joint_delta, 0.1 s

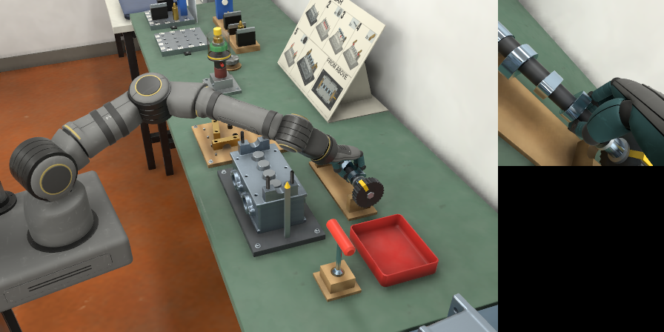R joints 164 -73 106 72 111 48 -62, 673 -195 47, 21 -4 -98, 96 -17 22, 0, tips 13 35 102, 18 46 103, 6 42 103. Torso joints 515. Base. Camera 54 -956 784, 35 73 -59, 89 -46 -4

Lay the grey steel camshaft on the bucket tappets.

R483533471519459531525500t503525486i499488495m497490493 B500500500
